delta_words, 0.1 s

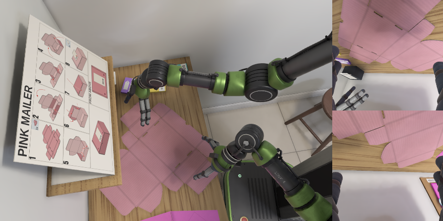R -174 948 450, -29 85 -44, 60 -20 -78, 126, tips 0 -75 146, 12 74 147, -12 74 147. L 86 949 250, -48 83 26, -31 12 -94, 126, tips 0 75 145, 12 -74 147, -12 -74 147. Base. Camera 1966, -5 90 43, 100 5 0

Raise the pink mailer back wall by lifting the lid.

R left 13 down 2 near 11 tipaway 1 ccw 11 tipleft 5 L left 1 up 1 cw 1 tipleft 1 B500500500
